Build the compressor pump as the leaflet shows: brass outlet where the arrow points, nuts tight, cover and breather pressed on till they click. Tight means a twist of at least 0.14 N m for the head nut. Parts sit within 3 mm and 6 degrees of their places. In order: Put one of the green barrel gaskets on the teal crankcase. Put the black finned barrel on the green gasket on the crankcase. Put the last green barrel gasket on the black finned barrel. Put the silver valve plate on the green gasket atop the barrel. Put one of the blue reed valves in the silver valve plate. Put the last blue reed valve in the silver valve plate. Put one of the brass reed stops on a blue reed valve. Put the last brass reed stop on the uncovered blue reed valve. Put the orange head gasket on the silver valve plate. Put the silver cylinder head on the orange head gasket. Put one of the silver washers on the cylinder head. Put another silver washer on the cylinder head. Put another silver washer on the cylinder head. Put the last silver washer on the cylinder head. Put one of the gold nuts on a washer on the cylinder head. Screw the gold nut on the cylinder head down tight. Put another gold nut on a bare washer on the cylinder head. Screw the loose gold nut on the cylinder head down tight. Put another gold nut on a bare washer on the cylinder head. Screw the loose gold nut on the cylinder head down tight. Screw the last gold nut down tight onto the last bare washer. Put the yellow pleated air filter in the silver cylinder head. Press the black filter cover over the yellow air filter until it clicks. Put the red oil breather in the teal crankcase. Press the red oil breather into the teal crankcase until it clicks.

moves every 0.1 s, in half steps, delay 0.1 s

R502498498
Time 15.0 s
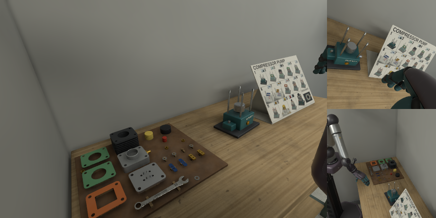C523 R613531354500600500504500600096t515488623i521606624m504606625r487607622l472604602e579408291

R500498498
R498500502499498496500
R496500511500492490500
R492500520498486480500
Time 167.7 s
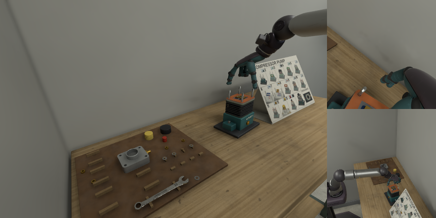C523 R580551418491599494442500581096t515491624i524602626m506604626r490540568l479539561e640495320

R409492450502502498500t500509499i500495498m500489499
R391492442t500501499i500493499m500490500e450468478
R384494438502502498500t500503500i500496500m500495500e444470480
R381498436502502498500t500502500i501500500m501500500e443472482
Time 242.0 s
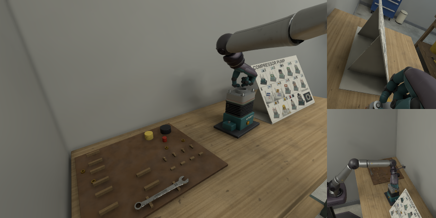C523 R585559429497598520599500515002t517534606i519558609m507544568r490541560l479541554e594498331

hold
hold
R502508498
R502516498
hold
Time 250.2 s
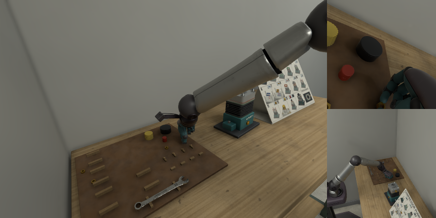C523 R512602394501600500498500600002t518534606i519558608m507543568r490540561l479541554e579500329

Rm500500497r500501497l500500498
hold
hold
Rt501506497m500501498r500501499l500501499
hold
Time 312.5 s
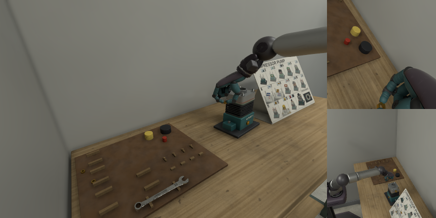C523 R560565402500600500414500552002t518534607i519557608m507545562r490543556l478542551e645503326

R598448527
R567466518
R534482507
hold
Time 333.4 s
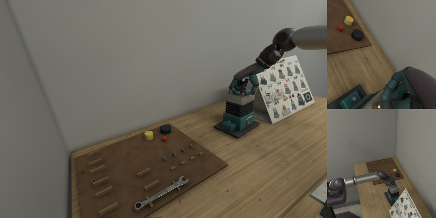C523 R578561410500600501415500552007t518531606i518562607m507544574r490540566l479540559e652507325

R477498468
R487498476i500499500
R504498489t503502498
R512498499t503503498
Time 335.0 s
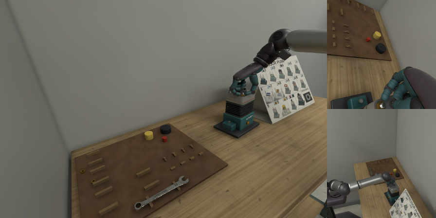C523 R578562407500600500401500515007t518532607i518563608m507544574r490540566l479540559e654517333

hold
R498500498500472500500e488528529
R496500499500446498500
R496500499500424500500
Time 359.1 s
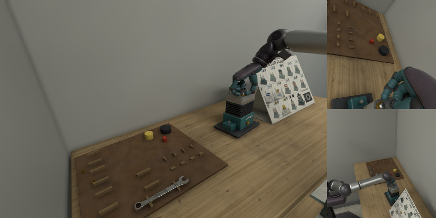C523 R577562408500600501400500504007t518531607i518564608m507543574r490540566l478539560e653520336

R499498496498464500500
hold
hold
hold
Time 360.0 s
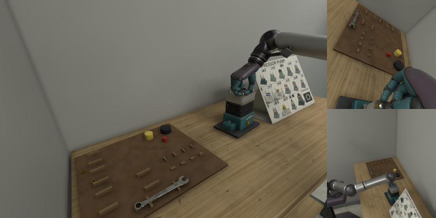C523 R577562408499600500403499477002t517534607i518560608m507543574r490540566l478539560e647525343

Rt500504497i501494497r500500499
Rt502515491i503486490m500500498r500500497l501501498
Rt503524484i505480483m500500497
Rt503524484i505478482m500500497r500500497l501500497
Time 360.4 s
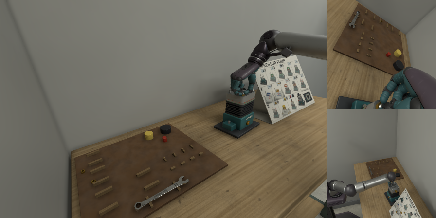C523 R577562408499600500403499477001t517534606i519558608m507543573r490540565l479539559e647525343

R499500496502508500500t503525483i505476481m500500497r500500497l501500498e508504498
R499500496502518498500m500500497l500500498e514498489
R499502496500526498500m500500497r500500497l500500498
R500502498500530498500t504525482m500500497l500500498
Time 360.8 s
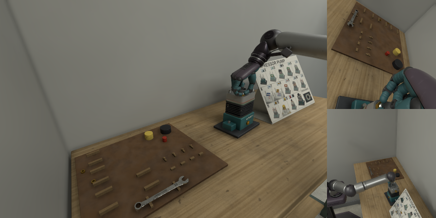C523 R577562408500600500402500481001t517535606i519558609m507543569r490540561l479540556e648525342

R500502498500532500500m500500497r500501497l500501498
R500502498500532500500
R500502498500532500500m500501498r500501498l500501498
R500502498500532500500
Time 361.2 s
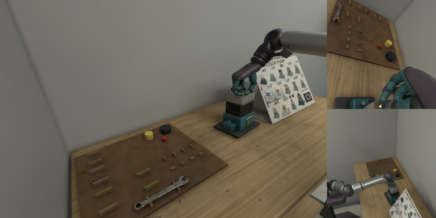C523 R577561407500600500400500498001t516535607i519558609m507543565r490541558l478540553e651522338

R500502500502534500500
R500502500502534500500t507526482m500501498r500501499l500501499
R500502500502526500500
hold
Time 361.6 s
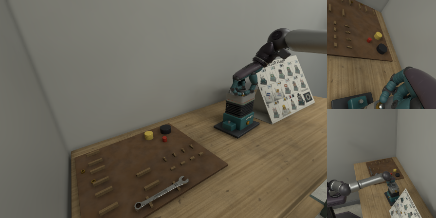C523 R577561407500600500401500517002t514534607i519558609m507544564r490541557l478541552e653518334

R500504498r500501499
hold
R500504498500502500500
hold
Rt505518489i503482488
Rt502505498i501495498
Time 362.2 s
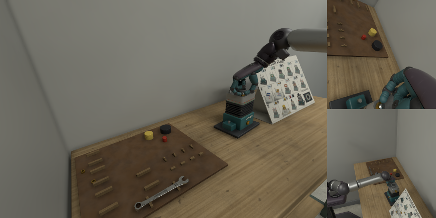C523 R577561408500600500403500523002t514534607i519558609m507545562r490543556l478542551e654516332

R500502498t500498500i500501500
Rt500496500i499504500
Rt500495500i499506500
hold
Rt501499500m500499503r500499502l500499502
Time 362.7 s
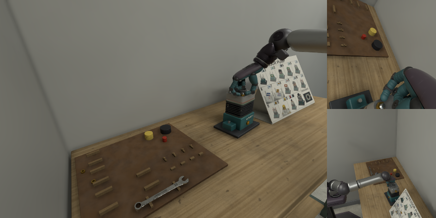C523 R577562408501600500403501523009t514530607i518563609m507545562r490543556l478542551e654516332

Rt502501500i500500499m500499506r500499504l501498503
Rr500497505l501498506
Rt502501500m500500506r500499506l500500504
Rm500500506l500500503
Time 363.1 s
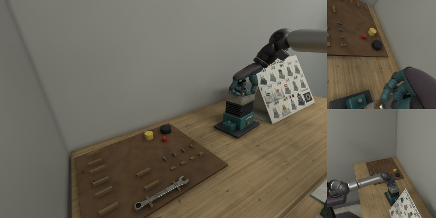C523 R577562408500600500403500523008t516530607i518563608m507544569r490540562l478540556e654516332

Rr500501503l500500502
Rr500500502
Rl500500501
Rm500500501r500499501
Rl501499501
Rt500498500i499502500
R500488498t500497500i499503500
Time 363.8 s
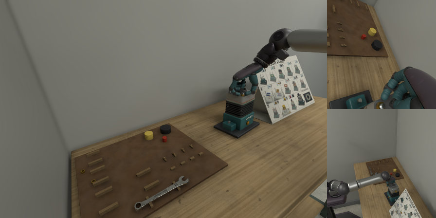C523 R577562408500600500403500523008t517530607i518563608m507544574r490540566l479539559e654516332

R500474498
R495458497
R488450492500498500500
R458458485500494500500
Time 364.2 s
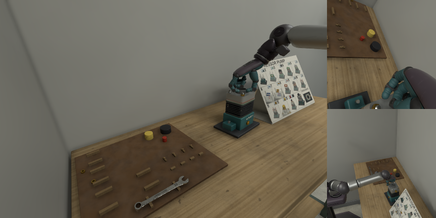C523 R577557408500600500403500523012t517528607i517566608m507544574r490540566l479539559e653515331

R421476476500490500500e462492521
R391500469500488500500e454498531
R376520466500488500500e449502536
R375532462500488500500e445504537
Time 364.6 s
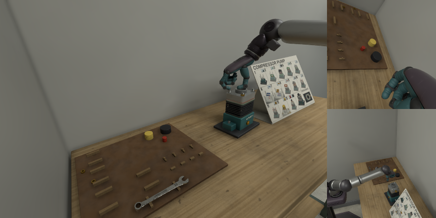C523 R561555404501600500401501517012t517528607i517566608m507544574r490540566l479539559e645513336

R375540462500488500500
R375542464500488500500
R375542464500488502500
R375540464500488502500
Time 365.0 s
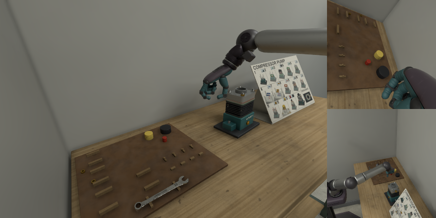C523 R542561399501600500401501511012t517528607i517566608m507544574r490540566l479539559e638514340

R375540464502488502500e422522538
R375542464502488500500
R375542464500488502500
R378542466500488502500
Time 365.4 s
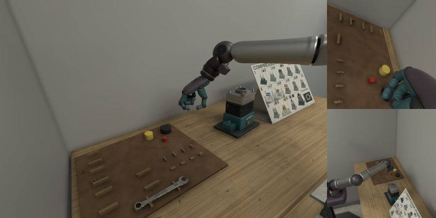C523 R521568393501600500400501504012t517528607i517566608m507544574r490540566l479539559e624517347

R378542466500488502500
R378540466502488500500
R375540464502488500500
R375540464500488502500e390548512
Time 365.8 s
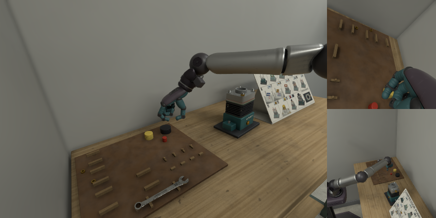C523 R500575388501600500400501496012t517528607i517566608m507544574r490540566l479539559e608521351

R377542464500488502500
R382542467500488502500
R386538468500488502500
R417528475
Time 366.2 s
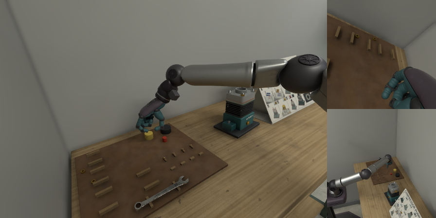C523 R478583383500600499401500489012t517528607i517566608m507544574r490540566l479539559e588529352

R454516486
R487504495502498500500
hold
hold
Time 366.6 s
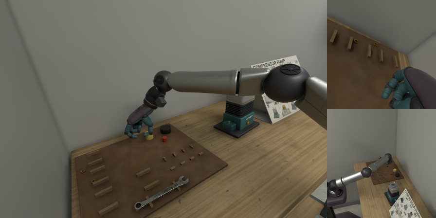C523 R470586380500600500401500486012t517528607i517566608m507544574r490540566l479539559e577534351

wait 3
R504496501
hold
R506496501
R504496501
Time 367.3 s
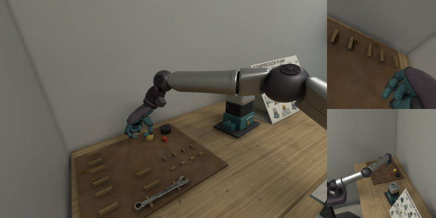C523 R470586380501600500401501486012t517528607i517566608m507544574r490540566l479539559e577534351

hold
hold
hold
B500502500
B500510500
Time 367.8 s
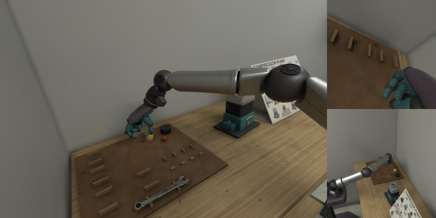C523 R470585381501600500401501486012t517528607i517566608m507544574r490540566l479539559e577533351

B501524500
R499500496 B501539500
B501551500
B501559499
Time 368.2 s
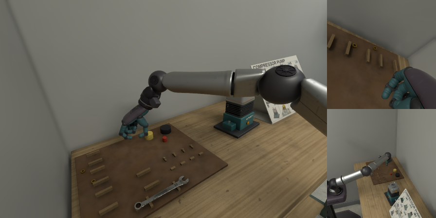C523 R463585377500600500401500486012t517528607i517566608m507544574r490540566l479539559e570533347

B502563499
B502563499
B501559500
B501551500
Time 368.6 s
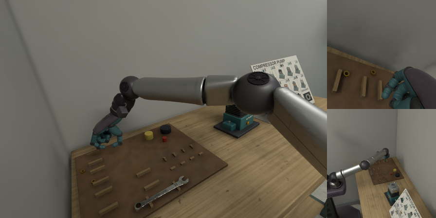C523 R438586364501600500401501486012t517528607i517566608m507544574r490540566l479539559e542533332

B501539500
B501524500
B500510500
hold
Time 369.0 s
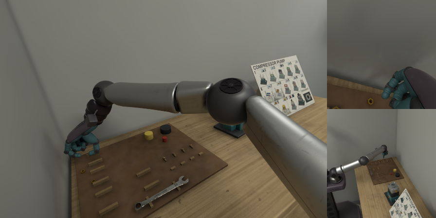C523 R425586357501600500401501486012t517528607i517566608m507544574r490540566l479539559e533533327

hold
hold
hold
hold
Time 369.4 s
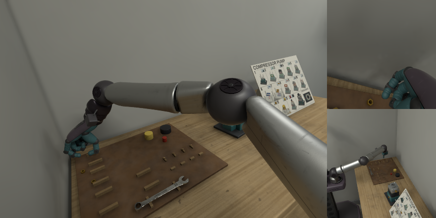C523 R425586357501600500401501486012t517528607i517566608m507544574r490540566l479539559e532533327

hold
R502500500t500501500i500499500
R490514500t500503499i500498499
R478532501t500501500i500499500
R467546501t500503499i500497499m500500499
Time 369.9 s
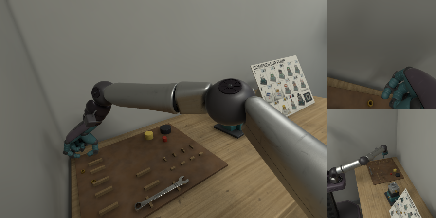C523 R425586357501600500401501486011t517529607i517565608m507544574r490540566l479539559e532534327

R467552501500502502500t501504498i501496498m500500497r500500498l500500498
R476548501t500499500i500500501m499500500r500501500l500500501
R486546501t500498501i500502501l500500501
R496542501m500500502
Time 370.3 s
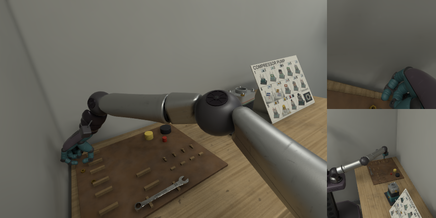C523 R419595358500600500401500487006t518532605i518562607m506544572r491540565l479539559e526539326

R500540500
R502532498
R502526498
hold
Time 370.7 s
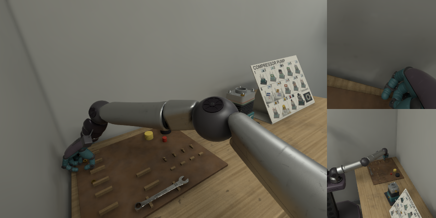C523 R418602358500600500401500487010t517529607i518565608m506544574r491541566l479539560e525543327

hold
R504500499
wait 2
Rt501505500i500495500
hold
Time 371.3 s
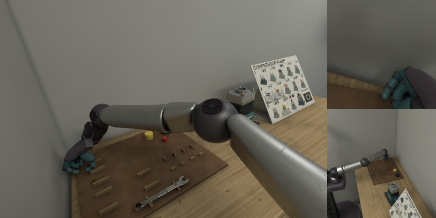C523 R418604358500600500401500487009t517530606i518565608m506544574r491541566l479539560e525544327

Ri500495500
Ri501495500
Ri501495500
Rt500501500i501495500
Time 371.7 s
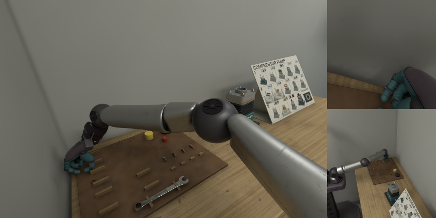C523 R418604358500600500401500487002t518535606i518559608m506544574r491541566l479539560e525544327

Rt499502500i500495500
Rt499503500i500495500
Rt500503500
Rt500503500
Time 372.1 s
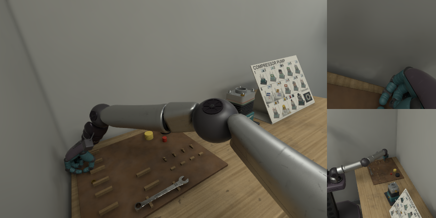C523 R418604358500600500401500487000t517537607i519553608m507544574r491541566l479539560e525544327

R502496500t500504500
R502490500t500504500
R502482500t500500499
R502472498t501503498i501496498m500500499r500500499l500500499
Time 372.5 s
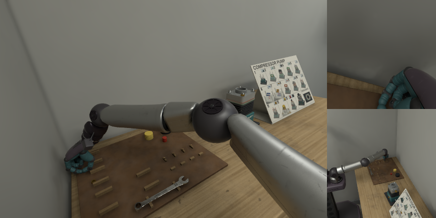C523 R418603358500600500401500487000t517540607i519553608m507544574r491541566l479539560e525544327

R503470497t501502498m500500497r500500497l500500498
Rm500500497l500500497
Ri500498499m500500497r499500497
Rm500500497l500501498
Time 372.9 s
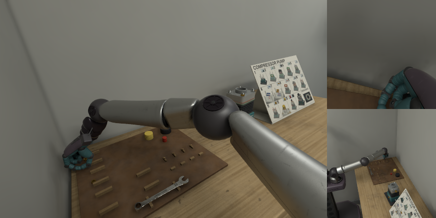C523 R418599358500600500401500487000t518540606i520551608m507544571r491541563l479539557e525541327

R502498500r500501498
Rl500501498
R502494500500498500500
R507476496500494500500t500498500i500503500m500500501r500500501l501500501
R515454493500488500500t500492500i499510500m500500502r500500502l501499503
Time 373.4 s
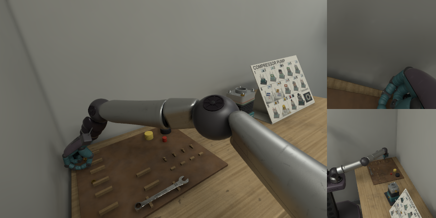C523 R418599358500600500401500487000t518540606i519551608m507544569r490541561l478540555e525541327

R537444484500476500500t500488501i498514500l500499504
R560446474500464500500i498512500m500500502r500500502e544482515
R579458466500456500500t500495500i499506500m500500502r500500502l500500502e560488524
R584464463500452500500m499500503
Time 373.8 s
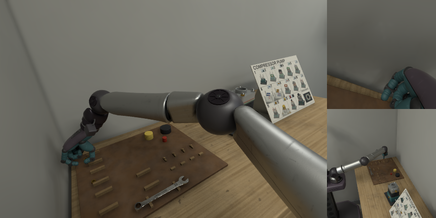C523 R423592356500600500403500475010t517529607i518564608m507544571r490541563l478539559e528538327

R584472463498452500500r500500502
R577476467498456498500m500500502r500499501
R554484478498470498500
Rr500499501
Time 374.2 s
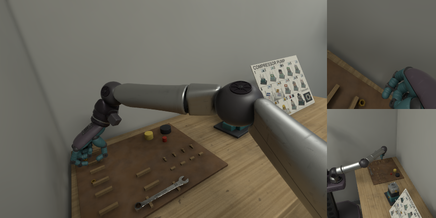C523 R436587350500600500413500450012t518528606i517566608m506544574r490541565l479539560e539536331

hold
R503498497
hold
hold
R495510495500484500500
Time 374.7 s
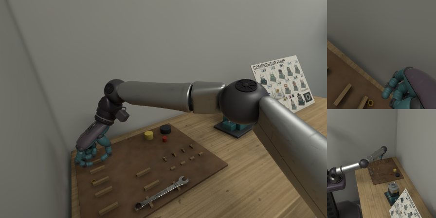C523 R440585348500600500417500444012t518528606i517566608m506544574r490540566l479539560e541536331

R488520492500468500500
R481530488500456500500
R479532488500452500500
R481530488500452502500
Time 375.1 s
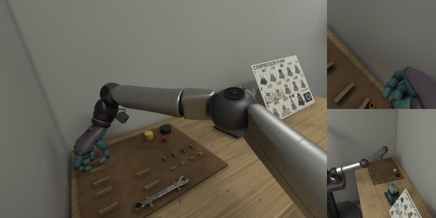C523 R437590347500600500431500428012t518528606i517566608m506544574r490540566l479539560e532541330

R481530488500452502500
R483536489500458500500
R488540490500466500500
R494544493
